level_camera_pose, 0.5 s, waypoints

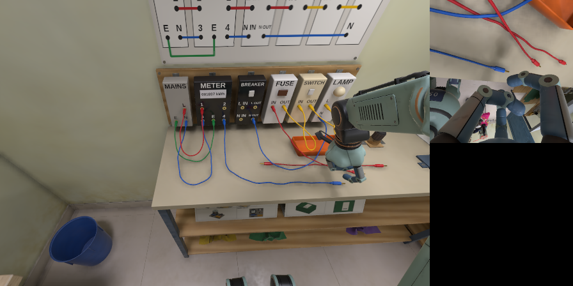R 411 477 323, 33 94 -4, 94 -34 -10, 28, tips 0 28 101, 17 9 132, -17 9 132. Base. Camera 535, 0 72 70, 100 0 0
R603619331533594496594466490028t500500500i500500500m500500500 B500500500

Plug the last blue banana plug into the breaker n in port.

R603634330533594497594466495028t500500499
